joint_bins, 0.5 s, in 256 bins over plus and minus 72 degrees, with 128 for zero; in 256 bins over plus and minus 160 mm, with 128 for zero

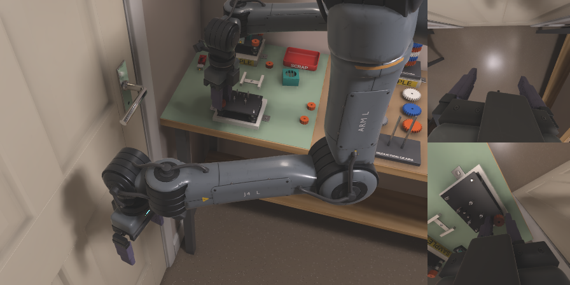R joints 8 1 -18 81 -70 -86 -85, 389 -82 65, 0 0 -100, 14 99 0, 31. L joints -10 -6 31 101 -27 -90 -4, 330 380 70, 0 0 -100, 0 -100 0, 94. Torso joints 786. Base. Camera -23 729 852, 33 -61 -72, -88 -47 0

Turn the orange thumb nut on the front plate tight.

128 128 128 128 128 128 114 49 128 128 128 128 128 128 128 255 128 128 128 128
